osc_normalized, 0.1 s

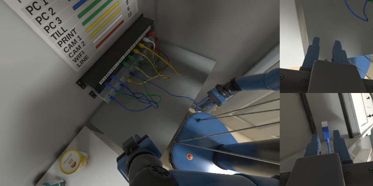R 226 -102 688, 43 78 -44, -84 53 11, 28. L 385 288 1041, 46 -15 -88, -31 -95 0, 28. Base. Camera 308 269 1464, 34 -29 -90, -81 -57 -13

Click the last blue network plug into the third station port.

[0.024, 0.034, -0.008, 0.021, -0.001, 0.004, 0.41, 0.000, 0.000, 0.000, 0.000, 0.000, 0.000, 0.41, 0.000, 0.000, 0.000]
